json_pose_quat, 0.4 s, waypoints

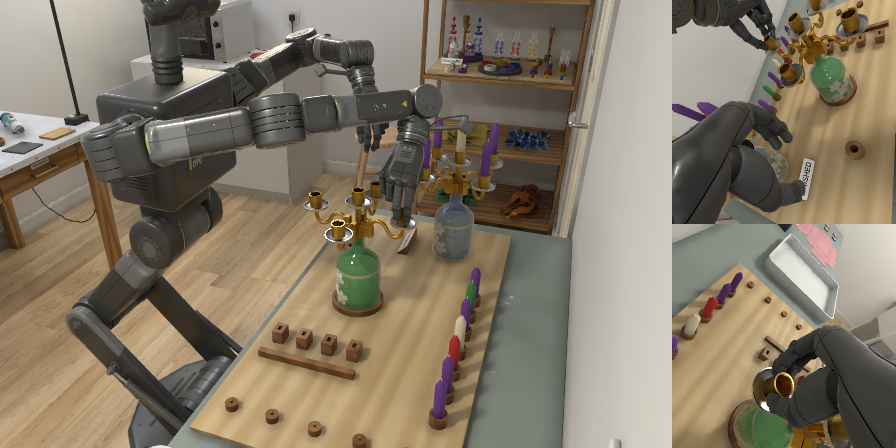R 554 -19 1026, -6 0 -100, 1 -100 0, 19, tips 16 29 124, 24 62 126, 6 64 125, -10 43 56, -22 42 51. L 378 258 1056, 0 0 -100, -64 77 0, 45, tips 15 -16 124, 24 -76 125, 6 -77 125, -10 -40 66, -22 -39 59. Base. Camera 805 -1046 1571, -32 82 -48, 93 36 -2
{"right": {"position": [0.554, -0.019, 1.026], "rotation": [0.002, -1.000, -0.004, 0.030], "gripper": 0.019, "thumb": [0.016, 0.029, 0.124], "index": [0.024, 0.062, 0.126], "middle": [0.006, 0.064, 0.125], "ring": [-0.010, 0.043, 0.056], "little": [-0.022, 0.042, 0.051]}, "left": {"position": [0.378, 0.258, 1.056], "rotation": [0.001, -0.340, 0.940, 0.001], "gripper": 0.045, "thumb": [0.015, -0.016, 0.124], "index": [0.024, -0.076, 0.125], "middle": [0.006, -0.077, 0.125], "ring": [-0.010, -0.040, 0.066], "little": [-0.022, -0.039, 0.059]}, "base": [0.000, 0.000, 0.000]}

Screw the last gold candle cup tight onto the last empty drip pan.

{"right": {"position": [0.553, -0.019, 1.026], "rotation": [0.003, -0.992, -0.121, 0.029], "gripper": 0.024, "thumb": [0.016, 0.026, 0.124], "index": [0.024, 0.065, 0.126], "middle": [0.006, 0.067, 0.125]}, "left": {"ring": [-0.010, -0.040, 0.065], "little": [-0.021, -0.039, 0.059]}}
